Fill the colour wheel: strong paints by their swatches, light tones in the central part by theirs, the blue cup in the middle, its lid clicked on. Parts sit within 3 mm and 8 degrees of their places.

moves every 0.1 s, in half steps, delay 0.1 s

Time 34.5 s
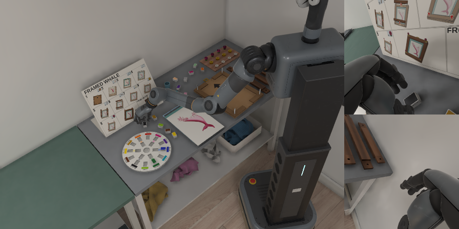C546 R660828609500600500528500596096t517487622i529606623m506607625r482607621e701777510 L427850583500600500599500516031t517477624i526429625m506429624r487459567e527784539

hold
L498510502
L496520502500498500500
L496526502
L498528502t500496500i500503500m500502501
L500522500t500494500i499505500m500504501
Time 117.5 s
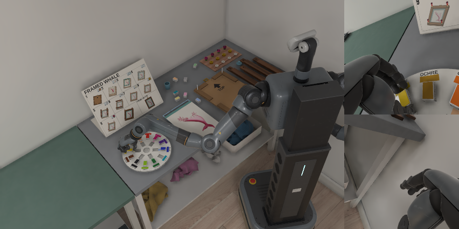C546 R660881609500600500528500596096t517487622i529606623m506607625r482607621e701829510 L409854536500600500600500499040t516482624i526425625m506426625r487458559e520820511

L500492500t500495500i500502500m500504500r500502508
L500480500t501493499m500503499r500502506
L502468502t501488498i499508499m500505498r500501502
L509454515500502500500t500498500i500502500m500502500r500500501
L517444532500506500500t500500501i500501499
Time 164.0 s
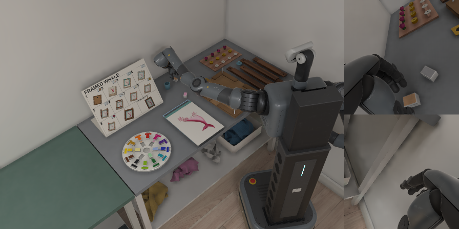C546 R660896609500600500528500596096t517487622i529606623m506607625r482607621e701844510 L471850680500600499451500413037t517480623i526427625m506426625r487459566e512800593

R500500500
hold
L502500500
L502502502
L504510504
L506516505500498500500
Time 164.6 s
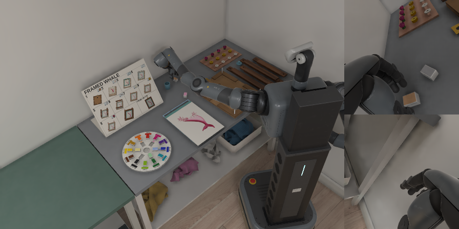C546 R660896609500600500528500596096t517487622i529606623m506607625r482607621e701844510 L471851680500600500451500413037t517480623i526427625m506426625r487459566e512800593

L504522502
L500524502t500496500i500503500m500503500
L502520500t500495500i500505500m500505500
L502510500t500495500m500505500
L500504500t500496500i500505500m500505500
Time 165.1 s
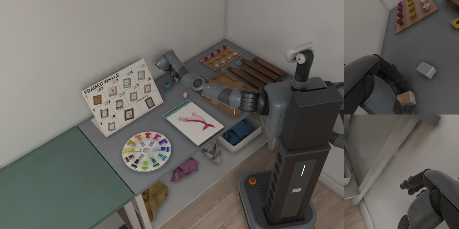C546 R660896610500600500528500596096t517487622i529606623m506607625r482607621e701844510 L472856681500600500452499412030t517477623i526430625m506430625r487459566e514802594

Lt500496500i500505500m500505500
Li500505500m500505500
Lt500496500i500505500m500505500
Lt500496500i500505500m500505500
Lt500496500i500505500m500505500
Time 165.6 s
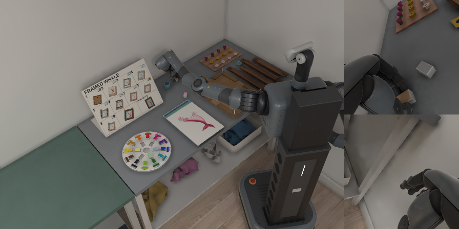C546 R660896609500600500528500596096t517487622i529606623m506607625r482607621e701844510 L472857681500600500452499412019t517472624i525437625m506437625r487459566e514802594

Lt500499500i500501500m500501500
Lt500493498i500503499m500503498r500500499
Lt501487496i500505498m500505497r500500497
Lt501483495i499507497m500507496
Lm500507497r500500497
Li499508498m500508497r500500497
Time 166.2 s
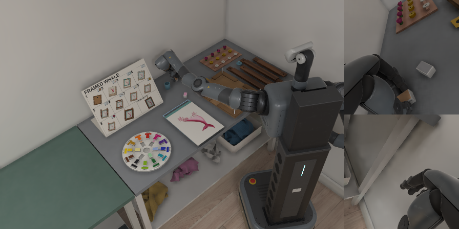C546 R660896609500600500528500596096t517487622i529606623m506607625r482607621e701844510 L472857681500600500452499412015t517470623i525439625m506438624r487459564e514802594

L500498500t502485496i499508498
R500492500e500492500 L500492500r500500497e495492493
R500480500e500480500 L500480500e495480493
R500466498e500466500 L500466500r500500497e496466496
R502456498e500460498 L500454500e498460498
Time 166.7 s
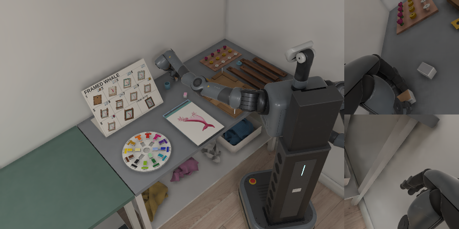C546 R660894610500600500528500596096t517487622i529606623m506607625r482607621e701842510 L472855681499600500452499412015t517470623i525439625m506439624r487459560e513800594

R502450500e498460500 L500448500e496460496
R500454500e498460500 L500452500r500499498e496462496
R498458500e500460500 L500458500e498462498
R500464500e500460500 L500464500e500462500
R500462502e500462500 L500464500e500462500
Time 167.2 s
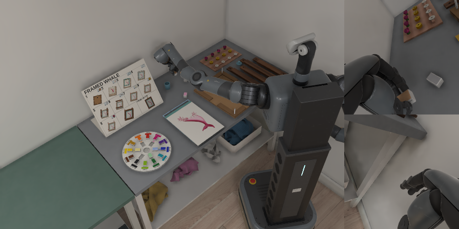C546 R660881609500600500528500596096t517487622i529606623m506607625r482607621e701832510 L472842681500600500452500412015t517470623i525439625m506439624r487458557e513789593

R500462500e500460500 L500462500e500462500
R500460500e500460500 L500460500e500462498
R500462500e500460500 L500460500e500462498
R500462500e500460500 L500460500e500460498
R500460500e500460500 L500460500e500460498
